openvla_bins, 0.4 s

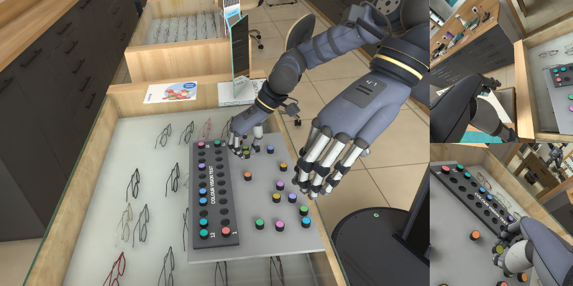R 88 25 907, 7 79 60, -97 20 -16, 15, tips 15 31 124, 24 61 125, 6 61 125, -10 40 64, -21 39 58. L 169 31 462, 9 79 61, 88 -34 32, 96, tips 15 12 123, 21 -106 124, 4 -106 125, -13 -107 122, -28 -104 102. Base. Camera 1435, -9 -79 -61

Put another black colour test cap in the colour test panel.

82 148 107 128 127 127 0 128 128 128 128 128 128 128 128 128 128 128 126 128 129 127 128 128 128 128 128 128 255 128 128 128 128 128 128 128 128 128 128 128 128 128 128 128 128 128 128
